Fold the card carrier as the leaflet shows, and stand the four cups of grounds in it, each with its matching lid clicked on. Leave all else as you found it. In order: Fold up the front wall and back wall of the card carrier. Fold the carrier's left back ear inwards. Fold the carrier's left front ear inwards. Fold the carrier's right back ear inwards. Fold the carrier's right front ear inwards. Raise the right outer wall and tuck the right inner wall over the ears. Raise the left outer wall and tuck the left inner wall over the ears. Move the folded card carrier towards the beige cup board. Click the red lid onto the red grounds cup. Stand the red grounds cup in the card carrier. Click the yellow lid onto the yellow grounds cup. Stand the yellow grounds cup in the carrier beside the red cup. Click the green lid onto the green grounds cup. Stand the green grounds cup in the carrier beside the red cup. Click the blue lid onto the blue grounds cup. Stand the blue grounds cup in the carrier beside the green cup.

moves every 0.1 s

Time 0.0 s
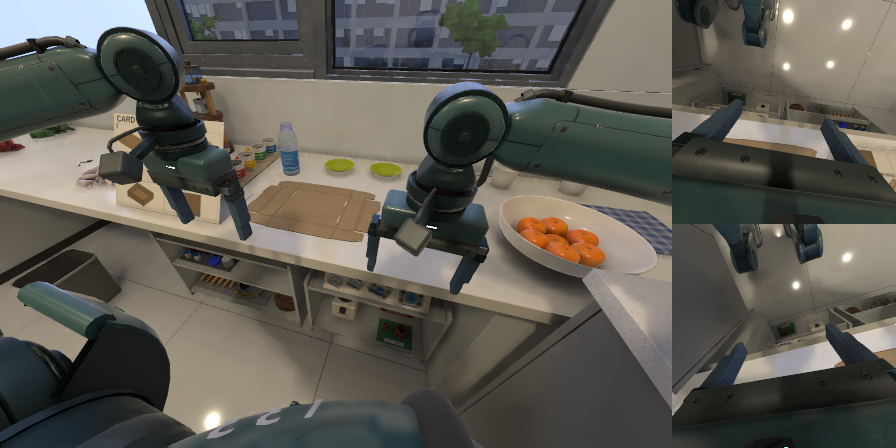C538 R530566307500600499406500534110e599520280 L452557325500600500406500533110e385518293 E520538

hold
B503501501
B511504503
B523509507
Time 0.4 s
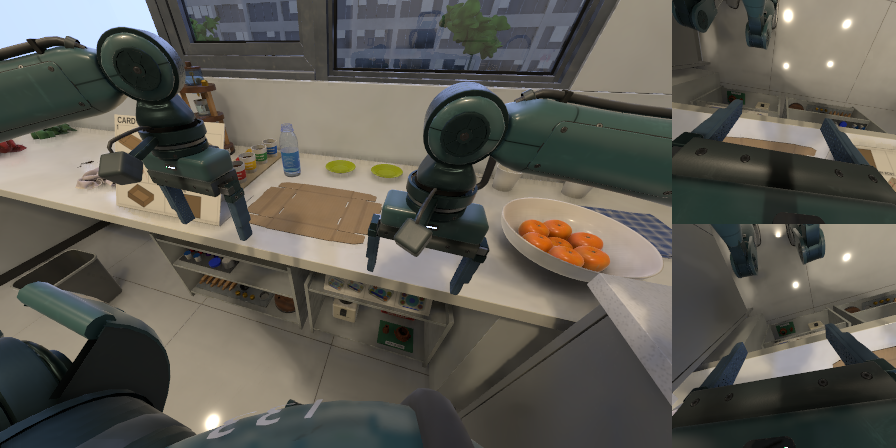C538 R530566307500600499406500534110e600520279 L452557325500600500406500533110e386518293 E520538

B534513510
B543517513
B550520515
B554522516
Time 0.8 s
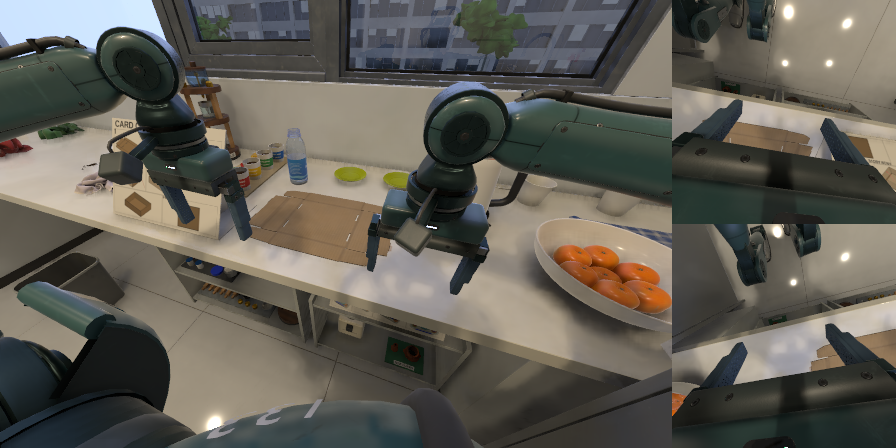C538 R530566307500600499406500534110e599520280 L452557325500600500406500533110e385518294 E520538

B558523517
B558523517
B557522517
B552521515
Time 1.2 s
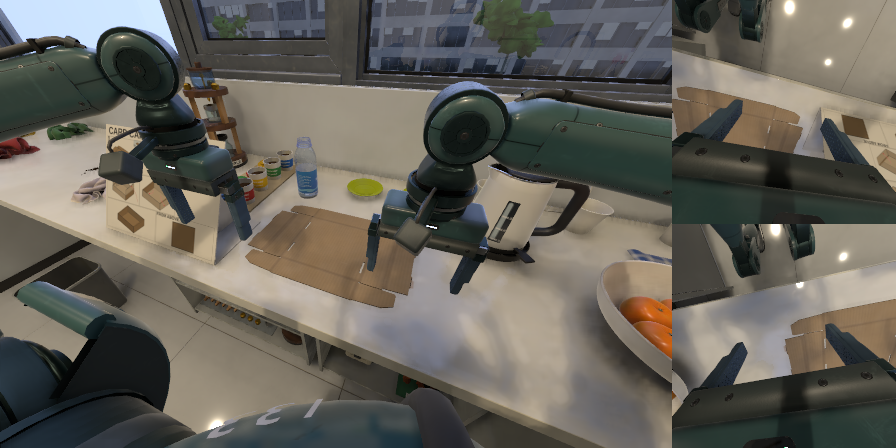C538 R530566307500600499406500534110e600520276 L452557325500600500406500533110e386518291 E520538

B547519514
B538515512
B529511509
B519507505
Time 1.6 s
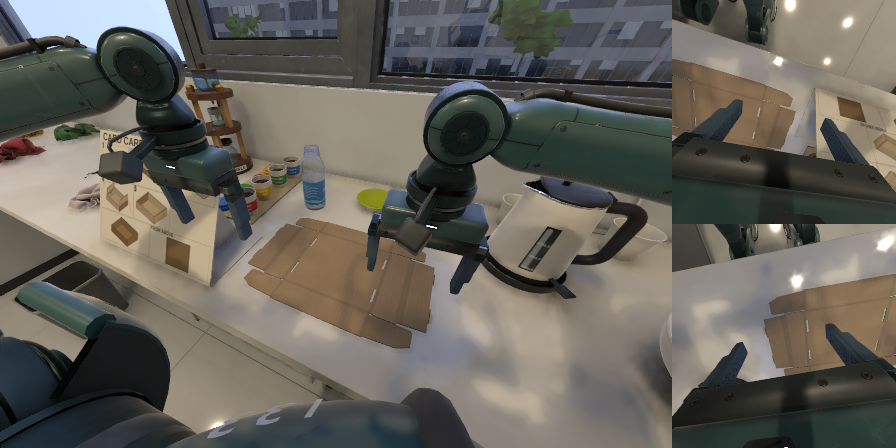C538 R530566307500600499406500534110e600520278 L452557325500600499406500533110e386518292 E520538

hold
hold
hold
hold
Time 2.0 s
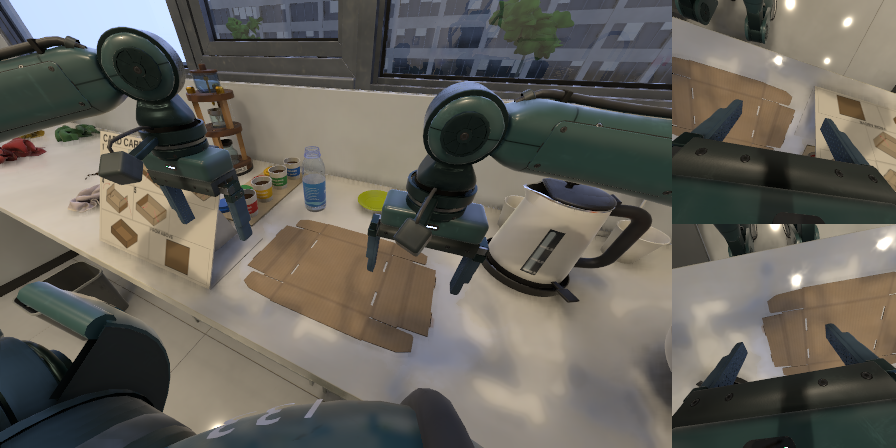C538 R530566307500600499406500534110e599520280 L452557325500600500406500533110e385518294 E520538

hold
hold
R495503501500494500460 L508504506500506500460
R490507503500489499460 L517509513500512500460e513491515
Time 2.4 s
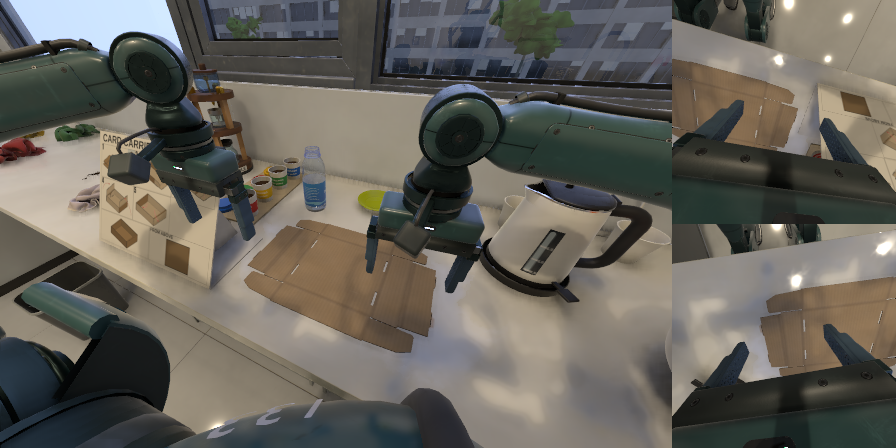C538 R529567307500600499404500528100e599520281 L455558327500600500408500539102e386516295 E520538

R487510505500486499460 L522512517499516500460
R486510505500484500468 L524513518499518499466
R486510505501483500500 L525513519500518499500
R486510505501483499500 L525513520500518500500
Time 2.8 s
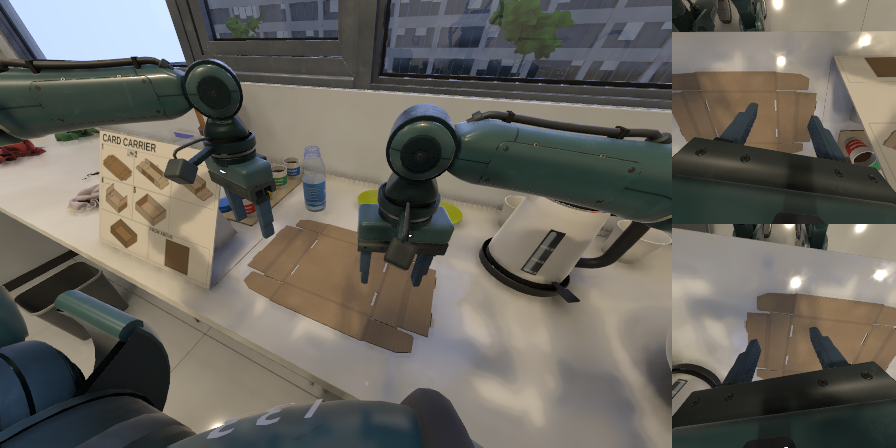C538 R522572310501600500400501503065e593523285 L465564335500600498422501562066e395511303 E520538

R485511505500483499500 L525513520499518500500
R485511505500484499500 L525514519499518499500
R486510505501484500500 L525514519500518499500
R486510505501483500500 L525513519500518499500e527496518
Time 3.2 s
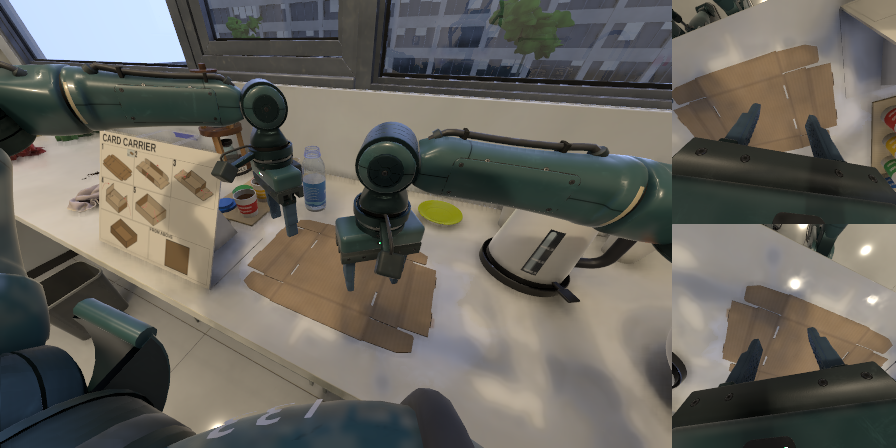C538 R517576312502600501402502481064e587526288 L475570343500600497440502580064e407509313 E520538

R486510505501483499500 L525513520500518499500e528497517
R485510505500483499500 L525514520500518499500
R485511505500483500500 L525513519500518499500
R485511505501484500500 L525513519500518500500
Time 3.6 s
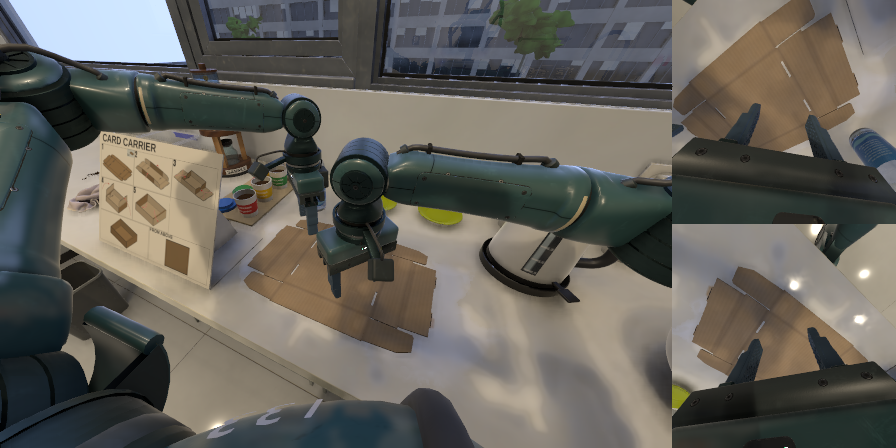C538 R509581314502600502412503453064e581529291 L488577352500600496467504594064e419509321 E520538

R485510505501484499500 L526513520500519500500
R486510505501483499500 L525514520499519499500
R486510505500483499500 L524514520499518499500
R485510505500483499500 L525514520500518499500e531509510
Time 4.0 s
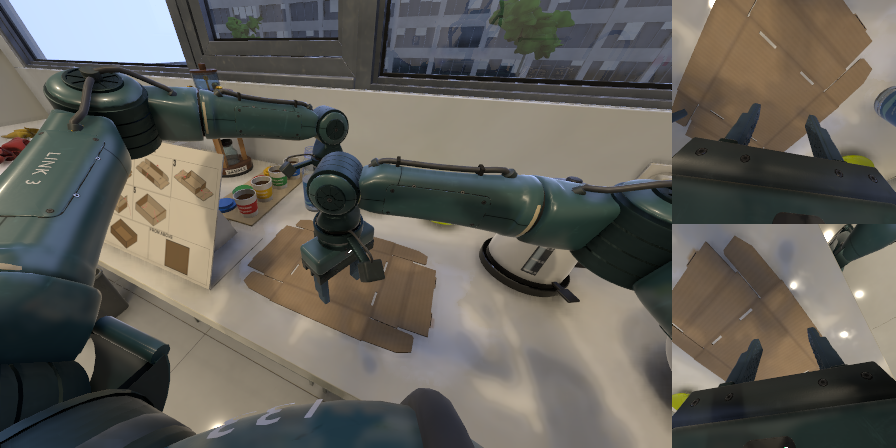C538 R504585316503600503425504434064e574531293 L497582360499600495492505600064e432514327 E520538

R485511505501484500500 L526513519500519499500e533509509
R485511505501484500500 L525513519500519500500e533512508
R486510505500483499500 L525513519500518500500e533514506
R485510505500483499500 L525514520500518499500
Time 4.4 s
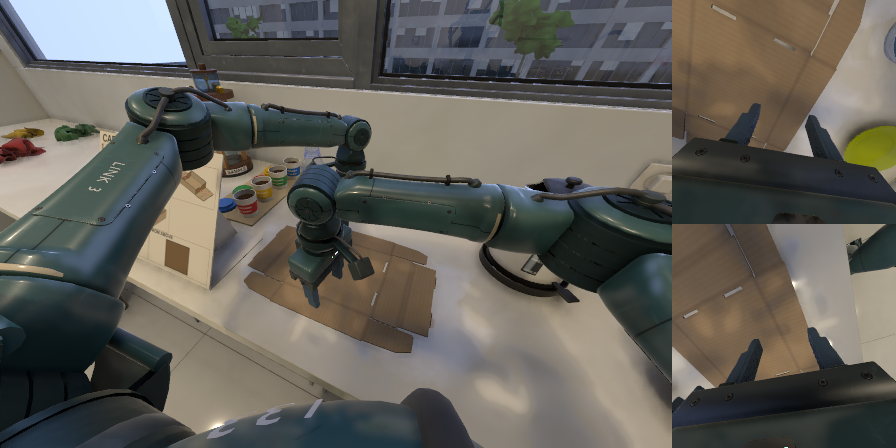C538 R496591318503600504447505415064e567534294 L510589370498600494524506597064e448519331 E520538

R487509505501485500500 L523512519500516499500
R489507504501488500500 L518510515500513499500
R494504502500493500500 L510506508500508500500
hold
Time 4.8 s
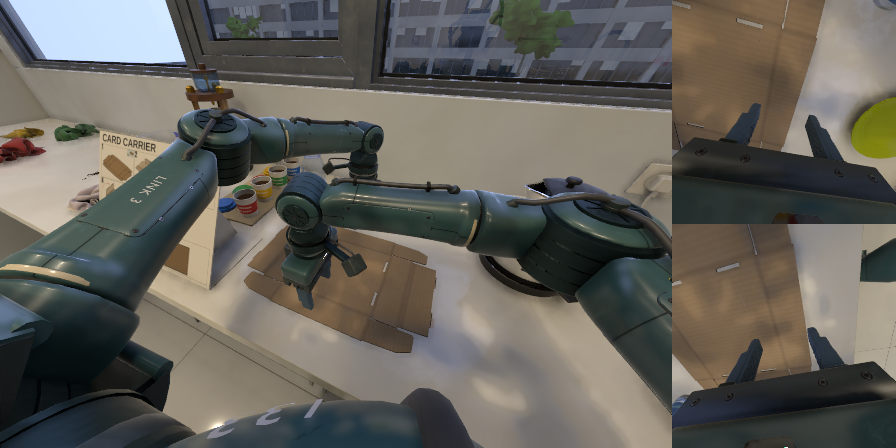C538 R493593320502600505460506408064e563536294 L516593375497600494540507591064e459525332 E520538

R500500500 L501499500
L500499500
hold
hold
R500508498 L500508498
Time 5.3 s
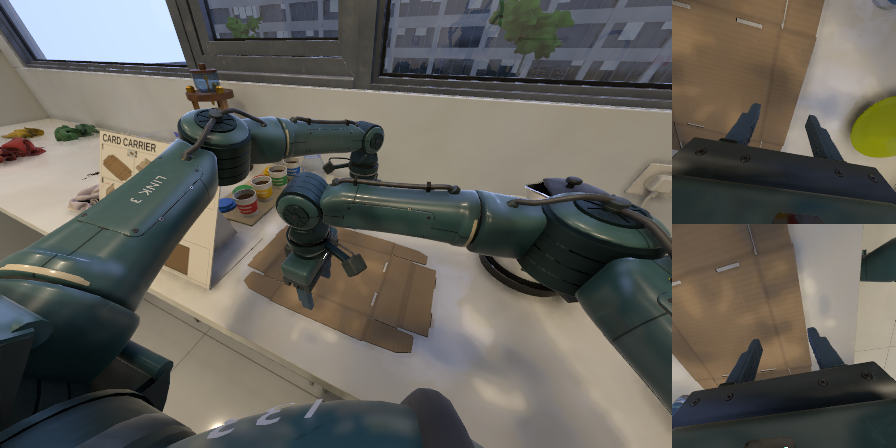C538 R493593320502600505460506408064e563536294 L517593375497600494540506592064e460525332 E520538

R499516497e500504500 L501518495
R499522497 L501524494
R500522497 L501525495
R500519498 L500521497e501508501
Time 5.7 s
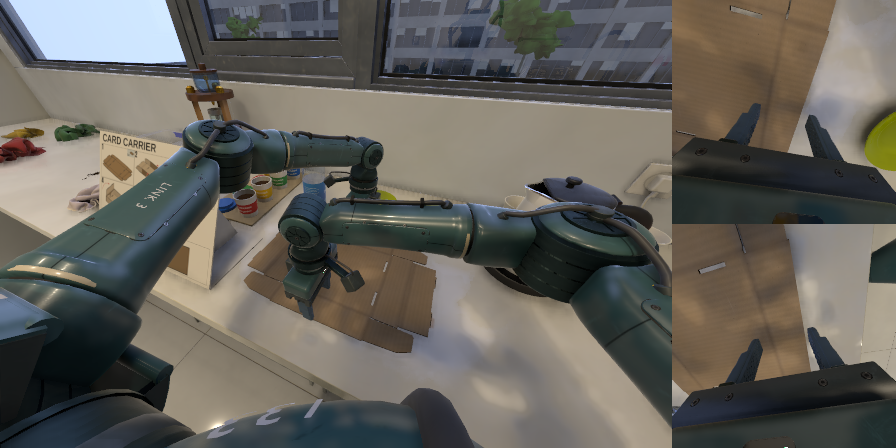C538 R492602318502600505460506409064e563539295 L517602373497600494540506592064e459530332 E520538

R500513499 L500515499e501505500
R500510499 L501511500e501503499
R500508500 L500509500
L500505500
